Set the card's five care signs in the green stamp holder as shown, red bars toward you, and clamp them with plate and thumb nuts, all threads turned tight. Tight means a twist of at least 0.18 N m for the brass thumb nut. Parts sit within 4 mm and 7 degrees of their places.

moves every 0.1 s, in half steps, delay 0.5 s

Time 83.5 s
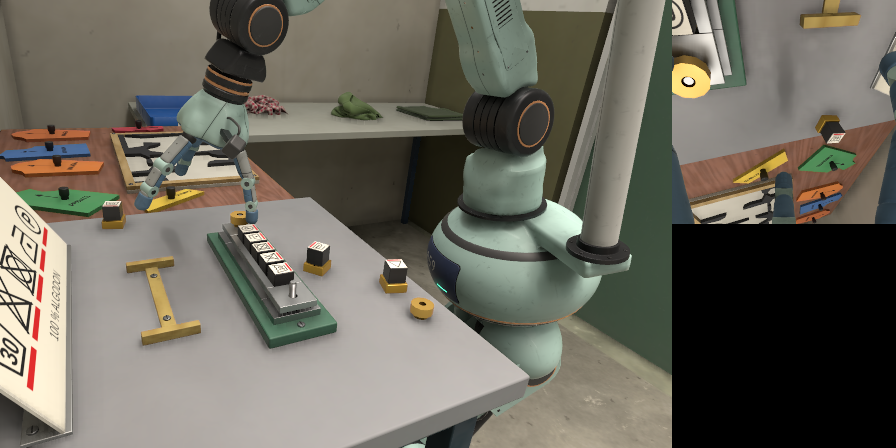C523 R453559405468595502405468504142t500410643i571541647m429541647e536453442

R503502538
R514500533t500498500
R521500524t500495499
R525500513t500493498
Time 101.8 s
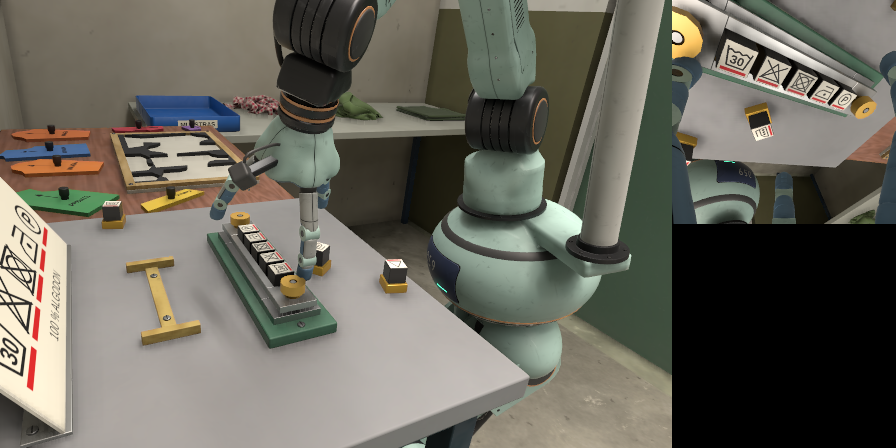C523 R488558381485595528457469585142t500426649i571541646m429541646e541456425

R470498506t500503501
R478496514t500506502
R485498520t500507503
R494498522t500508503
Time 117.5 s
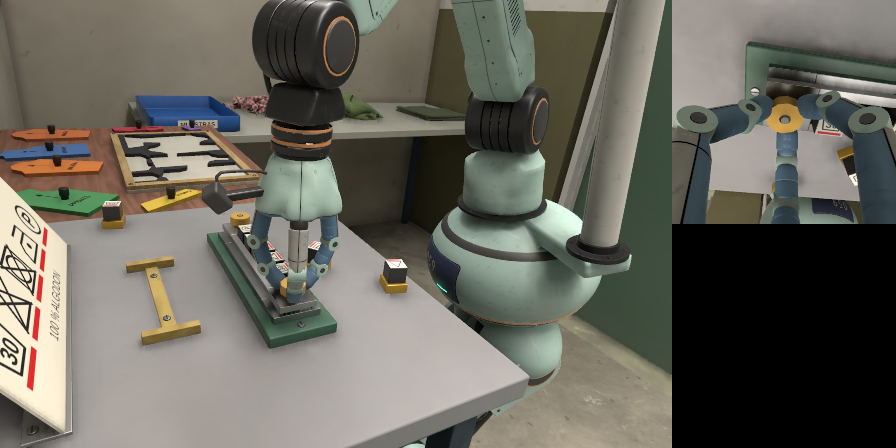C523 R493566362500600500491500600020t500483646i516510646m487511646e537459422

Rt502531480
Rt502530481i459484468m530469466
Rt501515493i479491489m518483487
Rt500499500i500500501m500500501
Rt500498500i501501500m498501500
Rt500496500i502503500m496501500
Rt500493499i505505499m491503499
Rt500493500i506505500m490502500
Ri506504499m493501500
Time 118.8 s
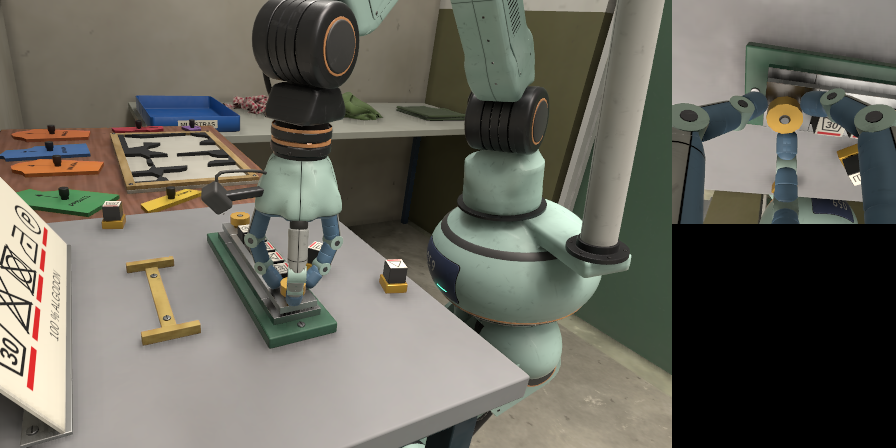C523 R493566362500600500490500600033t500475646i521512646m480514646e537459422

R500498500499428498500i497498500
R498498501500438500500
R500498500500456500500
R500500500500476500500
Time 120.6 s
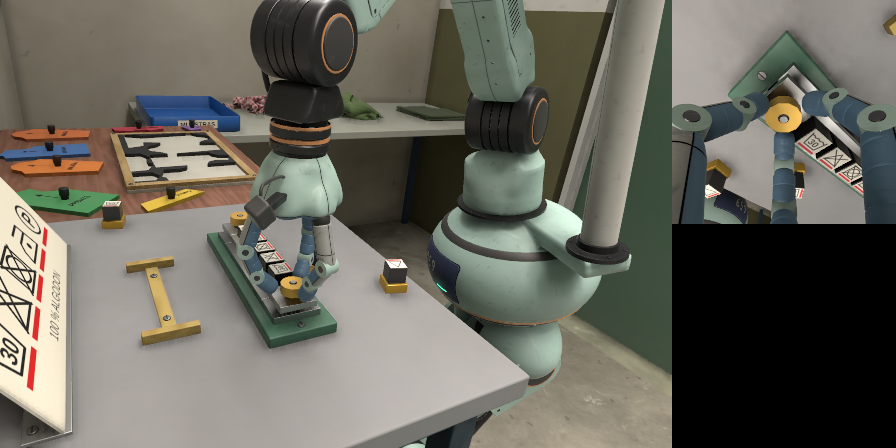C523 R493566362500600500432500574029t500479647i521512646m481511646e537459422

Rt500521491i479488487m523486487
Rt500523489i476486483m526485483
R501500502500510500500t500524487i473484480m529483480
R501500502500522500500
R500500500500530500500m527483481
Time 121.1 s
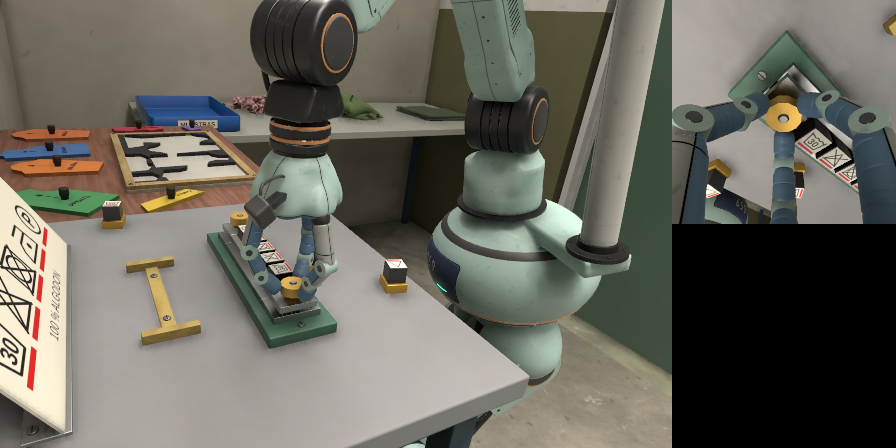C523 R493566362500600500432500574026t500479647i517510647m481511647e537459422

R500500500500534500500t500527484i468483476m529481477
R498500501500536500500t500529482i464482472m532479474
R497500499500534500500t500532479i460482467m533477470
R497500499500532500500m531476471
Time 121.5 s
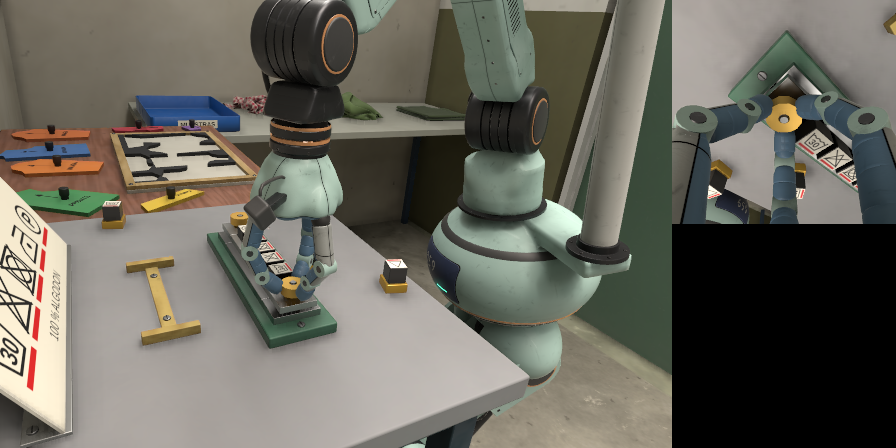C523 R493566362500600500434500575021t500482646i516509646m484510646e537459422

R496498500500530500500i459485468m530475472
R496498500500524500500i458487468m529473472
R496498502500514500500t501532479i457487467m528472472
R496498502500508500500
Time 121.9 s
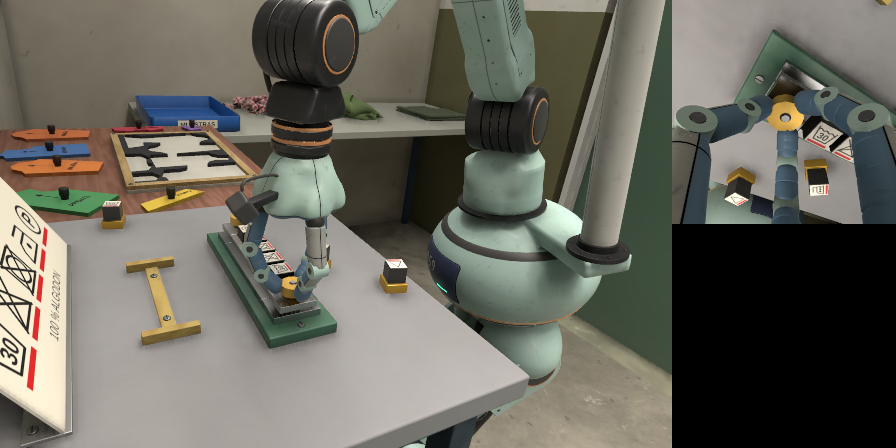C523 R493566362500600500454500589021t500482646i519506646m487511645e538459422

R496498502501506502500t501531479i458489468m528470471
R496498502501506502500
R498498501500508500500t501531479i457491468m527469471
R496498502500510500500
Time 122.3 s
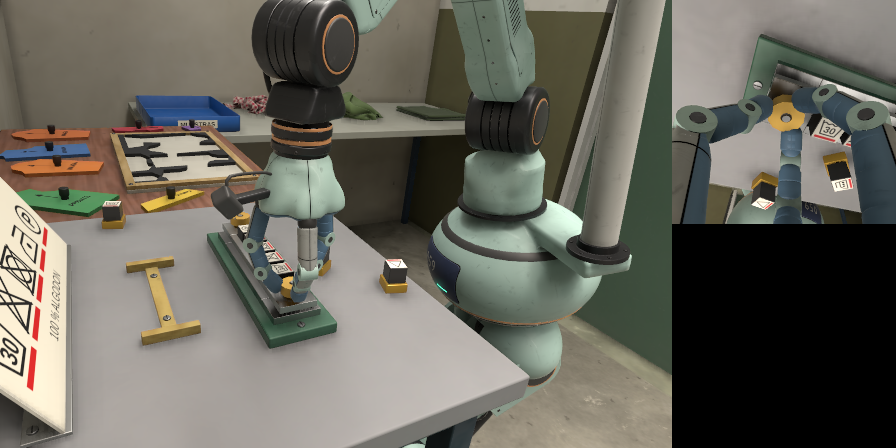C523 R493566362501600499473501596021t500482646i519504646m489514645e537459422

R497498503500510500500t501531480i457492468m527468471
R499498503500510500500t501531480m526467471
R499498503500508500500t502531480i456493468
Rt502531479i456494468m526466470
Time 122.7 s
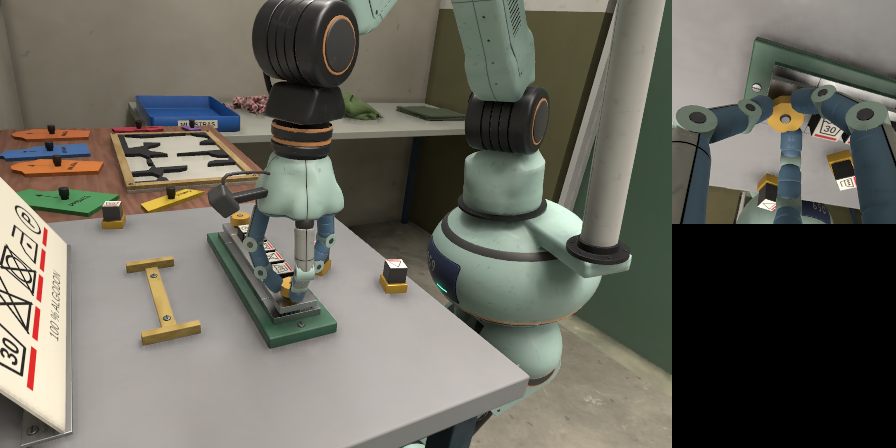C523 R493566362500600500478500597020t500483646i519504645m489514645e537459422

R499498503500504500500t502531479i456495468m525465470
Rt502531480i456496469
R499498503500506500500t502531480m525464470
Rt502531479i455496468
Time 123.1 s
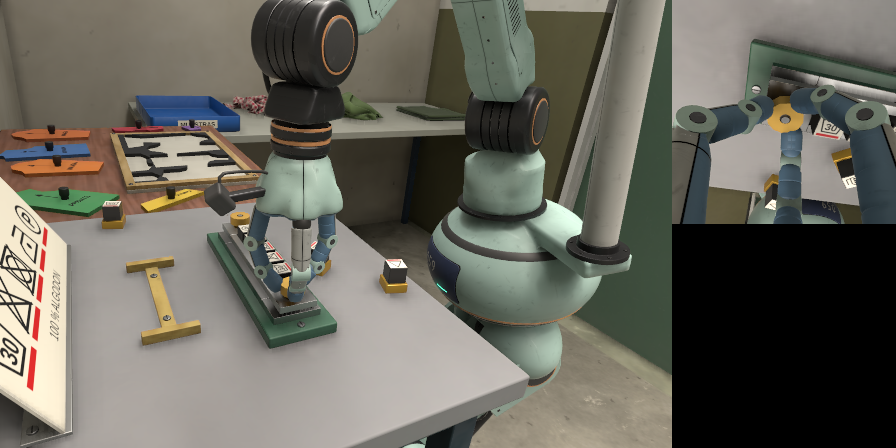C523 R493566362500600499484501599020t500483646i518503645m489514645e537459422

Rt502531479i455497467m525463469
R499498503500504500500t502531480i455497468
Rt502531480i455498468m524462469
R499498503500504500500t503531479m525462468
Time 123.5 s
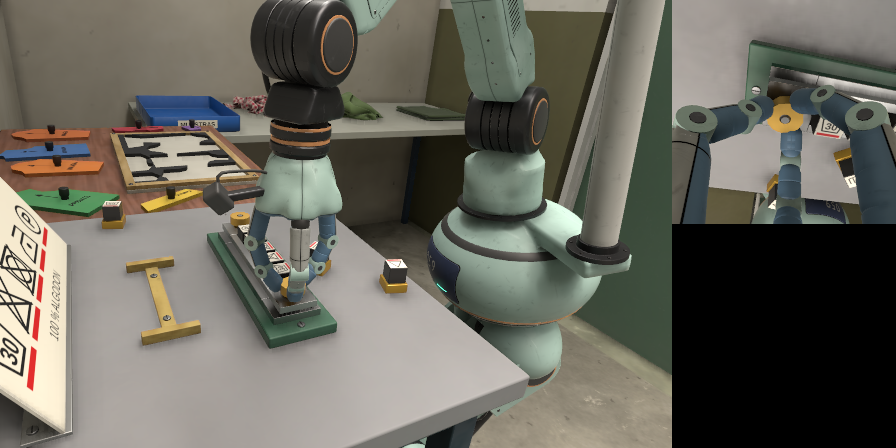C523 R493566362500600499486501599020t500483646i518503645m489514645e537459422

Rt503531479i454498467m525462468
R499498503501504502500t503531479i454499467
Rt503531479m525461467
R501498502500504500500t503531479i454500467m525461467
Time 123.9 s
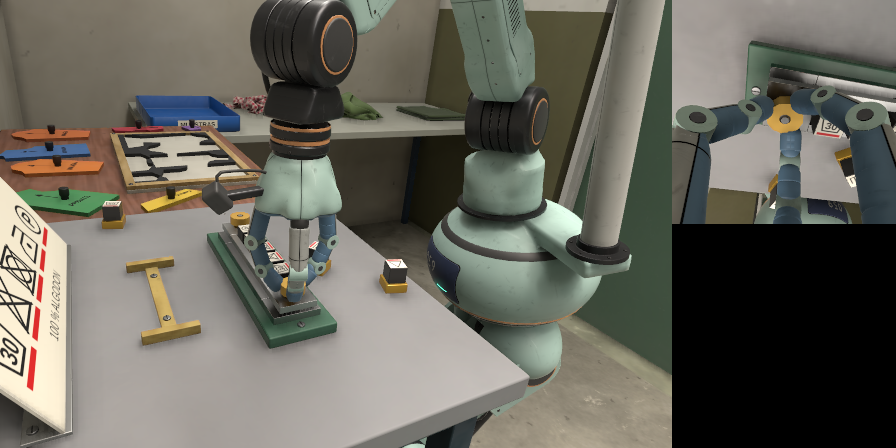C523 R493566362500600499487501599020t500483646i518504645m488513645e537459422

Rt503531479m524460467
R499498503500504500500t503531479
Rt503531479
R499498503500504500500t503531479
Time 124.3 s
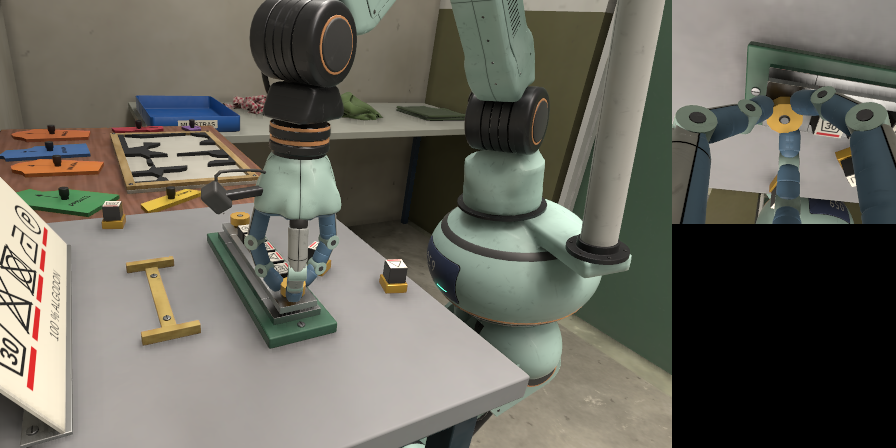C523 R493566362500600499488501599020t500483646i517504645m487513645e537459422

Rt503531479
R501498502500504500500t503531479
R501498502500506500500t503531479
Rt503531479
Rt504531479
Rt504531479
Rt504531479
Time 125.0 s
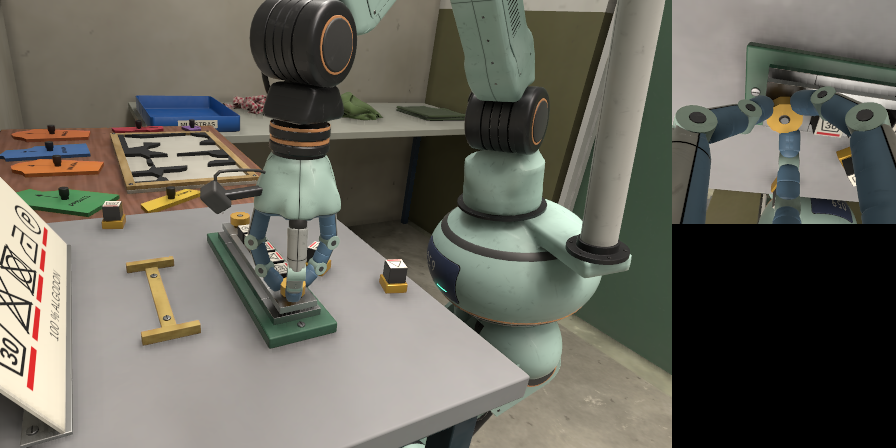C523 R493566362500600499490501599020t500483646i517504645m487513645e537459422

Rt504531479
Rt504531479
Rt503531480i455498468m525462468
Rt502516492i473496485m517478485
Rt500499500i500500501m500500501
Rt500498500i502501500m498501500
Rt500497500i503503500m496501500
Rt500494500i505507500m491501500
Rt500492500i505508501m491500501
Rt500495500i503507501
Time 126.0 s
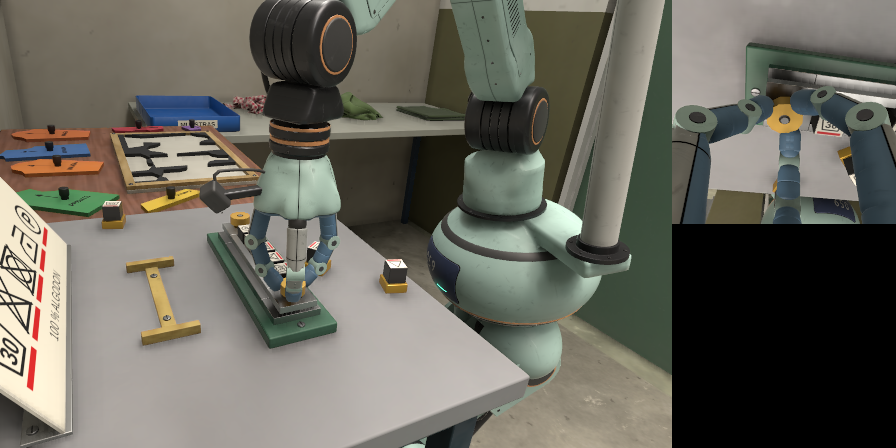C523 R493566362500600499491501600021t500482646i518504645m488514646e537459422

Ri500504500m496499500
R500500500500482500500m498499500
R500500500500452500500i499501500
R500500500500432500500i500501500
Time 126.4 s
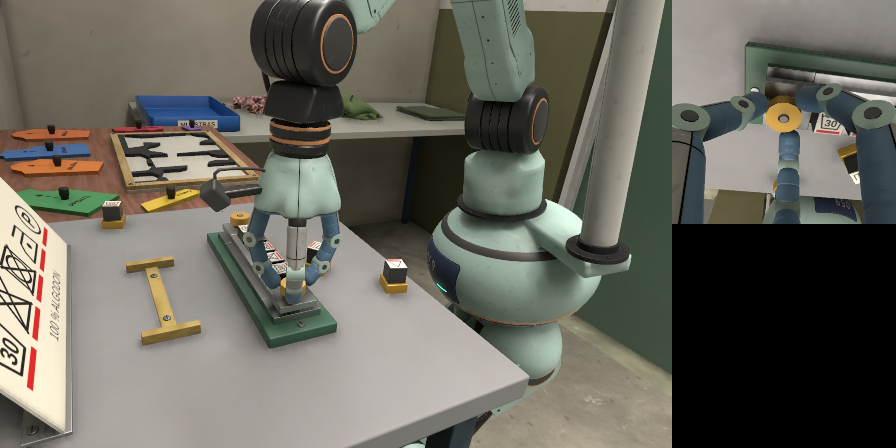C523 R493566362500600499492501600032t500476646i523508646m482515646e537459422

R500500500500424500500
R500500500498434501500
R500500500498454501500
R500500500500478500500
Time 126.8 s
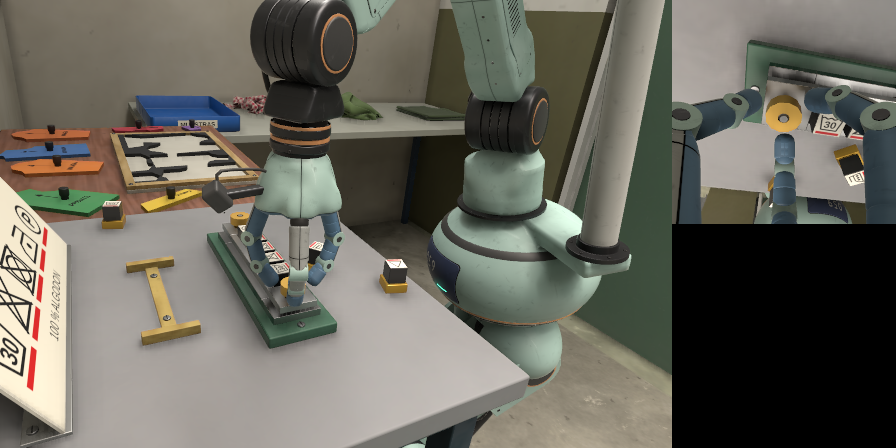C523 R493566362500600499482501598039t500472646i524513646m476514646e537459422

R500500500500492500500
R500500500500498500500
hold
Ri499500500m500499500
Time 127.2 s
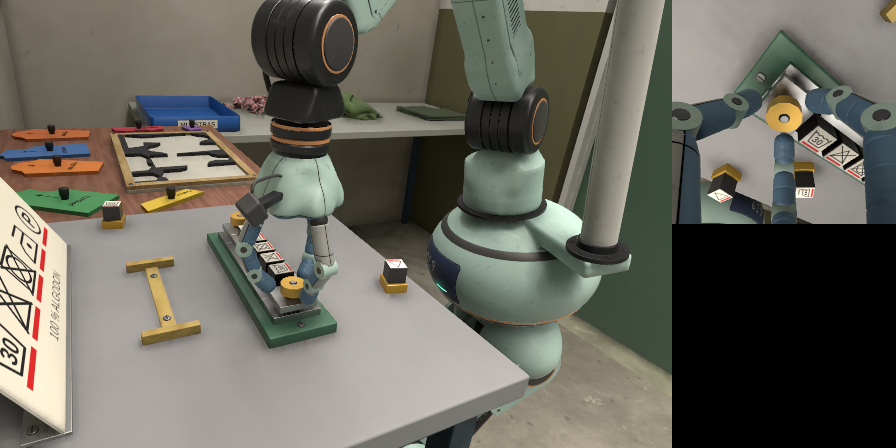C523 R493566362500600499437501578039t500472646i524513646m476514646e538459422

Rt500504500i496498500m504498500
Rm504498500
Rt500504500i496498500m504498500
Rt500504500i496498500m504498500
Rt500504500i496498500m504498500
Rt500504500i496498500m504498500
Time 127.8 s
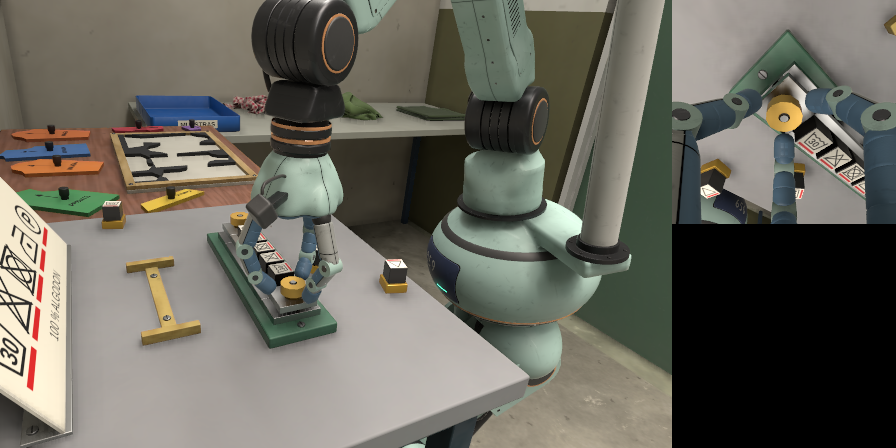C523 R493566362500600499432501573039t500472646i524513646m476514646e538459422

Rt500504500i501500500m504497500
Rt500506497i491494495m509495495
Rt500518490i475486484m524486484
Rt500522487i470483479m528483479
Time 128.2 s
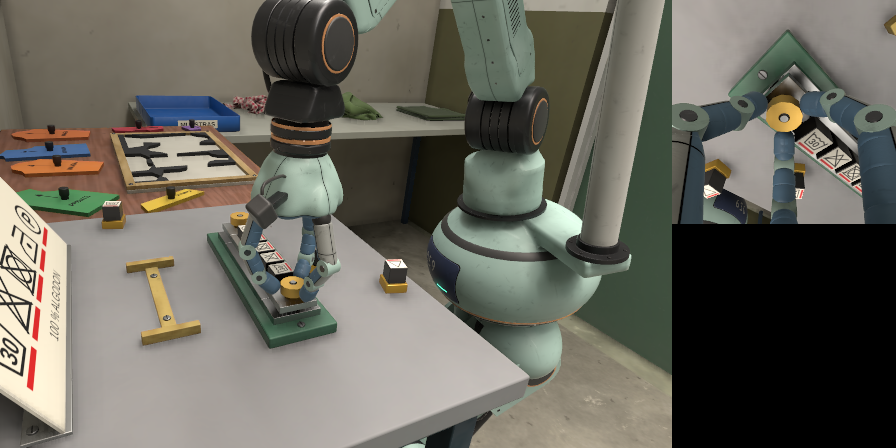C523 R493566362500600499432501573029t500477646i519511646m481511646e538459422

R499500498500510500500i472484481m526484481
R500498500500524500500
R500498500500534500500t500522488i472483480m527482480
R499498498500536500500t500525485i468482475m529479476
R499498498500536500500t500528482i464482471m531477472
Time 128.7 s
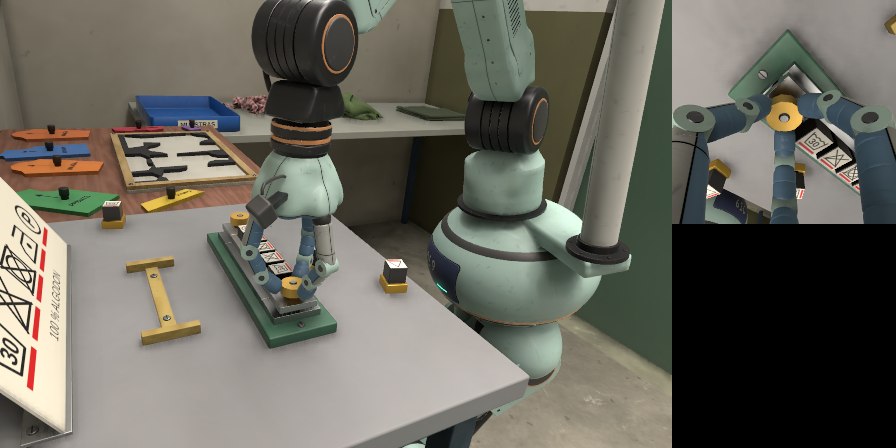C523 R493566363500600499432501573022t500481646i517510646m485510646e538459422

R497498499500536500500t500530481i461482469m531475471
R497498497500534500500m528473472
R497498497500532500500t500529481i459485469m526472472
R495498498500526500500
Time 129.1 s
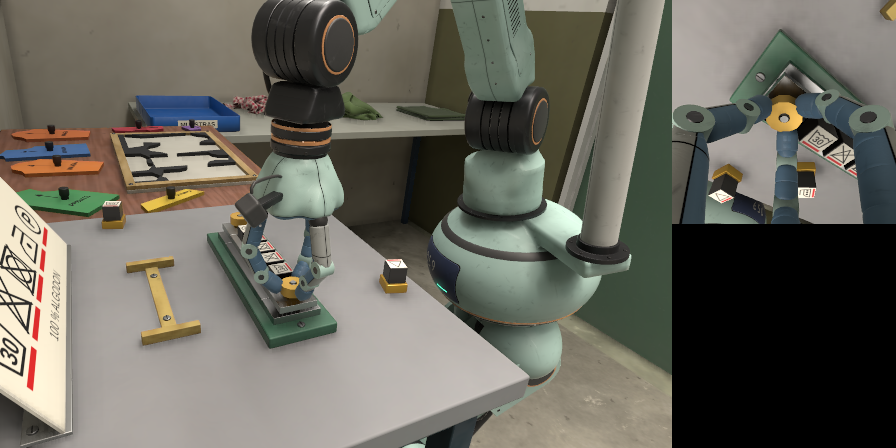C523 R493566363500600499444501583021t500482645i517508646m487511645e538459422

R495498498500516500500i457488469m524470473
R493498499501510502500i456489469m524470473
R493498499501508502500t501529482i455490468m524470473
R493498499500510500500
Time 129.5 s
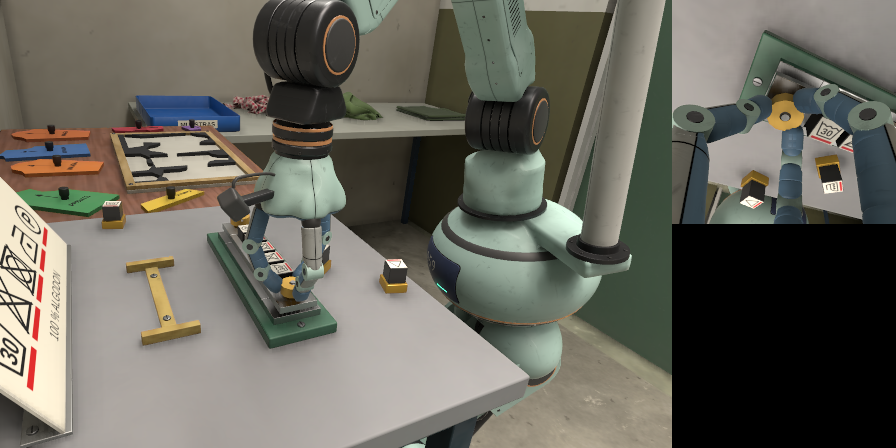C523 R493566363500600499466501594021t500482645i520505646m491514644e538459422

R493498499500510500500t501529482i454491468m523469473
R493498499500508500500
R493498499500508500500t501529481i454492467m523468472
R493498499500508500500t501529481
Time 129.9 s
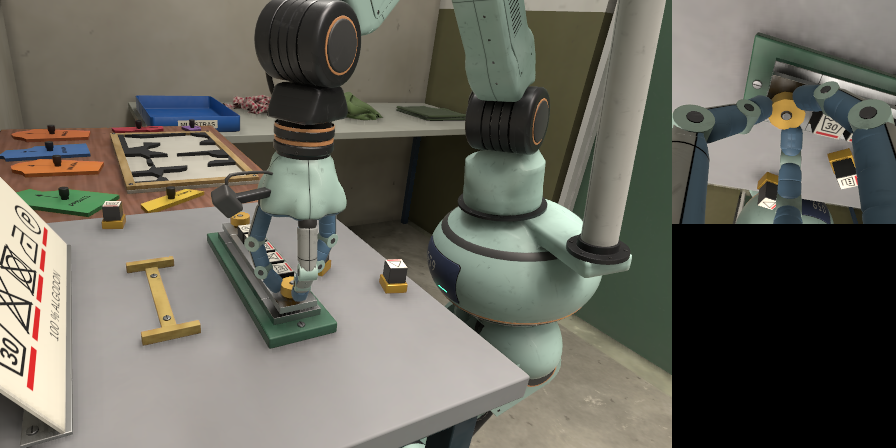C523 R494566363500600500477500597021t500482645i521504646m491513644e538459422

R493498499500508500500t501529481i454492467
R493498499500508500500t502529481m523468472
R498500501500500500500t502529481i453493467m523467472
Rt502529481
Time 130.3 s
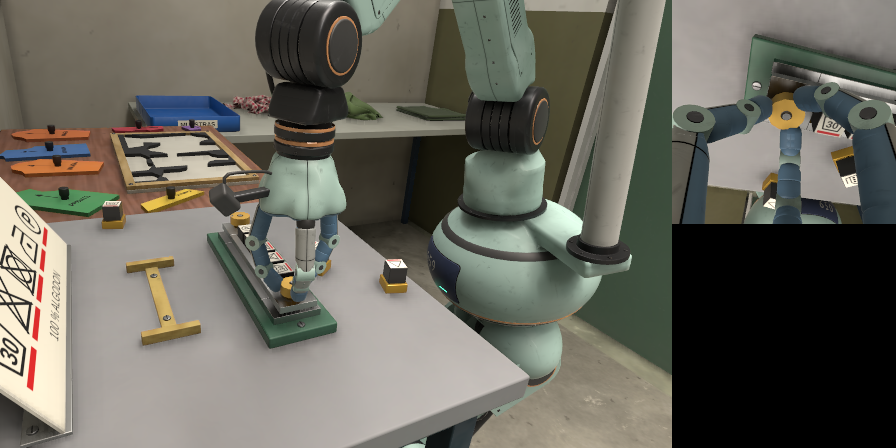C523 R494566363500600500481500598021t500482645i521504646m490512644e538459422

Rt502529481m522467472
Rt502529482m523469473
Rt502529481i453493466
Rt502524486i458493473m521474478
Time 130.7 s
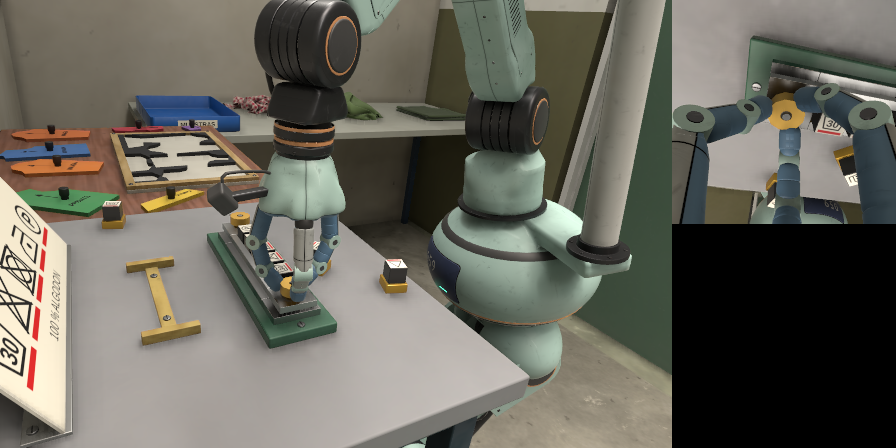C523 R494566362500600500485500599021t500482645i521505646m490512644e538459422

Rt501510495i484495493m509491494
Rt500499500i501500500m500501500
Rt500497500i502501500m498501500
Rt500496500i503503500m496501500
